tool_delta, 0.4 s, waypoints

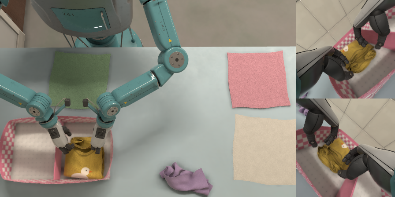R -314 1200 119, 14 99 -2, 22 -5 -97, 30, tips 15 24 124, 21 69 125, 5 70 125. L -202 1199 118, -14 99 -2, 20 5 98, 30, tips 15 -24 124, 21 -69 125, 4 -69 125. Base. Camera 2042, 0 97 23, 100 0 0

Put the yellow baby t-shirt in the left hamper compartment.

R504505472504501501501t500500500i500500500m500501500 L503496472495501499501t500500500i500500500
